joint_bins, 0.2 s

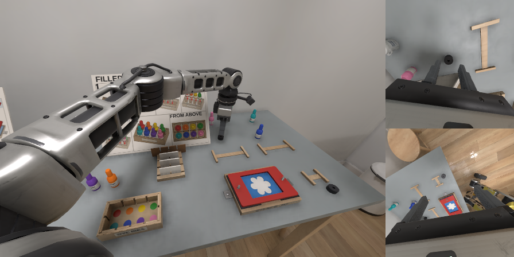R joints 136 33 -126 74 -52 94 -87, 494 -240 265, 0 0 -100, -89 -46 0, 110. L joints 96 17 -103 49 101 -85 133, 595 161 56, 0 0 -100, -98 -20 0, 42. Torso joints 327. Base. Head 29 35. Camera 117 42 397, 72 39 -58, 48 -88 0

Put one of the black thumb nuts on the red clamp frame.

128 128 128 128 128 128 128 255 126 127 128 123 128 128 128 98 128 128 128 128 128 128
